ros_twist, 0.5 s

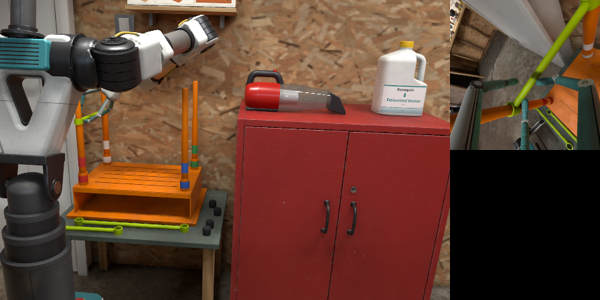R 628 131 837, 1 72 -70, 3 -69 -72, 44, tips 0 -23 198, 26 18 185, -26 15 184. Base. Camera -821 -520 1154, 96 6 -28, 7 -100 3

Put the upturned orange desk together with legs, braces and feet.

twist: {linear: {x: 0.000, y: -0.019, z: 0.004}, angular: {x: 0.00, y: 0.00, z: 0.00}}
gripper: {position: 0.026}
thumb: {thumb_x: 0.000, thumb_y: 0.008, thumb_z: -0.008}
index: {index_x: -0.004, index_y: -0.001, index_z: -0.004}
middle: {middle_x: 0.005, middle_y: -0.003, middle_z: -0.003}
cmd_vel: {linear: {x: 0.000, y: 0.000}, angular: {z: 0.000}}
